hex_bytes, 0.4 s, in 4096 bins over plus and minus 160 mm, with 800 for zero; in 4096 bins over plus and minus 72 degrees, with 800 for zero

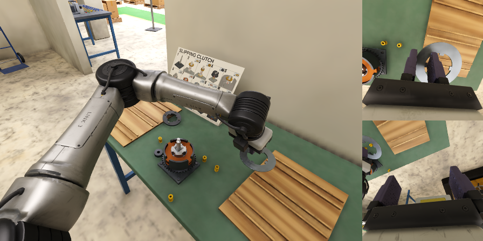R 320 177 109, 0 100 0, 52 0 -86, 94. L 201 394 349, 32 90 29, 68 0 -74, 23. Base. Camera 613, 0 65 76, 100 0 0

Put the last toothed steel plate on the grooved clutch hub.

8008008008008008000006B33C56D780B8027F3DB6800800800
